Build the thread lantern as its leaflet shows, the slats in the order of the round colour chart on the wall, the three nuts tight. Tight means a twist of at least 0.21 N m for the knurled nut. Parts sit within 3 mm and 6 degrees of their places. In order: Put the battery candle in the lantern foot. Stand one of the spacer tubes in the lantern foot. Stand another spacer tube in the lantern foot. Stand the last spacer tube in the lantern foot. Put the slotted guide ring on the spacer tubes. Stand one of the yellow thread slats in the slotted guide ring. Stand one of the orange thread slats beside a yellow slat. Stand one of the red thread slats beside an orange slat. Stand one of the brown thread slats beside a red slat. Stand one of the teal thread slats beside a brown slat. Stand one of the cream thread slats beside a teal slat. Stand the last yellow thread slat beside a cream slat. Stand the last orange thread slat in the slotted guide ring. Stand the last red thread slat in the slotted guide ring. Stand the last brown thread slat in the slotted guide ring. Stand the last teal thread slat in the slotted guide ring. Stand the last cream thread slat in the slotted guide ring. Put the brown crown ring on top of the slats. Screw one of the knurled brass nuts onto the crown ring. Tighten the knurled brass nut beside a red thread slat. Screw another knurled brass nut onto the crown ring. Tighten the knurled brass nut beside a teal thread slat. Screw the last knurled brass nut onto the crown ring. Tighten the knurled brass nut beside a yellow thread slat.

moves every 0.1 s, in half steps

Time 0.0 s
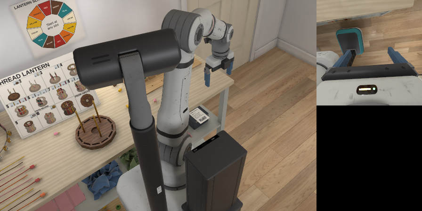C546 R542712490500600501583500556110e504605421

hold
B499500497
B496500489
B491500477
B487500462
R504500498 B482500448
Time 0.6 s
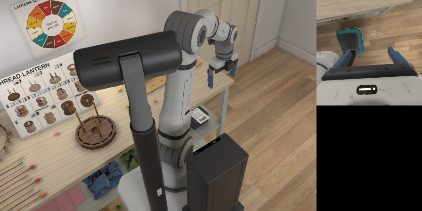C546 R547712486500600501585500553110e506605418

B479501433
B475502419
B472502405
R502500499 B469503397
B467504388
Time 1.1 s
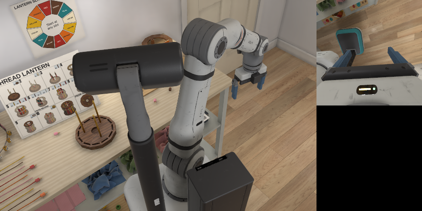C546 R571712464500600500593500536110e518605404

B467503383
R501502502500502500500 B467504377
B465508378
B464507384
B468502393
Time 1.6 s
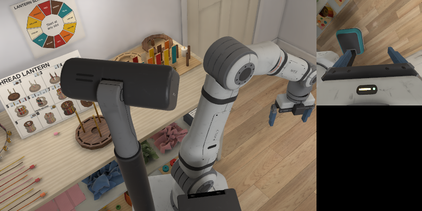C546 R599711421501600501600499505110e531605382

B469506398
R497498499 B470509412
B476503426
R510506511 B479504434
B481508451
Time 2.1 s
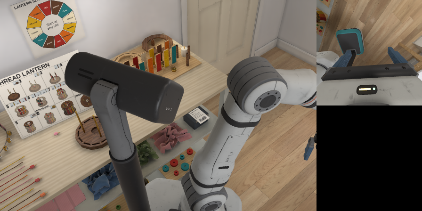C546 R616713382499600501597501477110e537605361

R487492496 B487506464
R503502505500498500500 B492505474
B496507488
B503507491
B511507484
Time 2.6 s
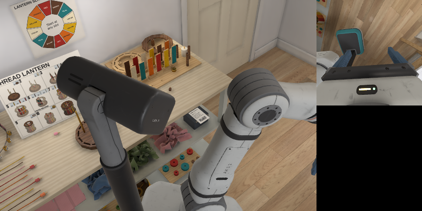C546 R615711369501600501596500471110e537605355

B520507471
B529506453
B537504432
R502502499 B544502412
B550500398
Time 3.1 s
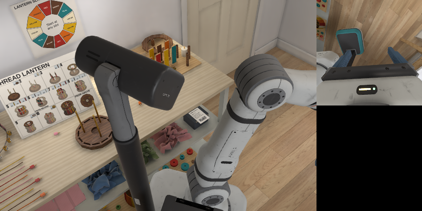C546 R622712376500600501594500466110e543605367

R501500497 B556498386
B559496379
B559496378
R495498498500502500500 B559494376
B559491382
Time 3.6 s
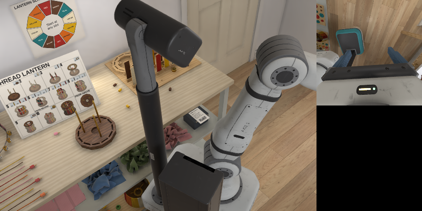C546 R637711371501600501582499443110e559605382

B554492394
B545494405
R489494497 B539490422
R506502499 B533487448
R510506502 B521491467
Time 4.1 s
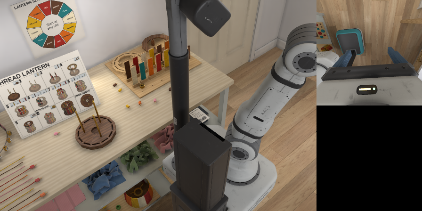C546 R649713359500600501564501423110e574605391

R488492502499498498500 B513489486
R499498503 B506486508
B503486514
B503486521
B504487530
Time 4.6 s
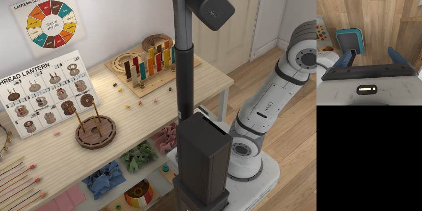C546 R649712360501600500562500422110e577605393

B506487540
B508487550
R501500502 B511487562
B513488574
R502500504 B515488587
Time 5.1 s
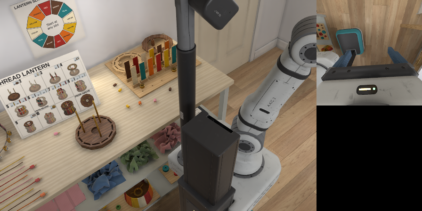C546 R655712373501600501569500427110e580605399

B516489598
B518490611
B519491621
R500500504 B520491630
R501500502500498500500 B520491637
